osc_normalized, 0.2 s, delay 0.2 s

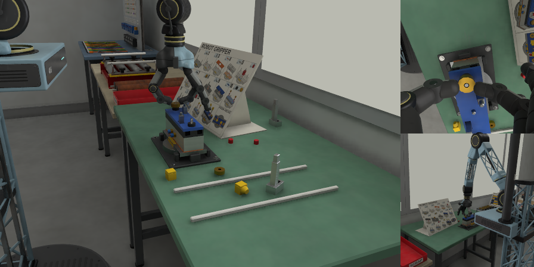R 517 -1 128, 0 1 -100, 99 -11 0, 21, tips 0 -24 158, 30 95 176, 0 20 160, -30 96 176. Base. Camera 371 -1009 423, 20 91 -36, 98 -21 1

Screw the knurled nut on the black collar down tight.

[0.000, 0.000, 0.000, 0.000, 0.000, 0.000, 0.60, 0.000, 0.000, 0.000, 0.000, 0.100, -0.059, 0.000, 0.008, 0.000, 0.000, 0.090, -0.055, 0.000, 0.000, 0.000]
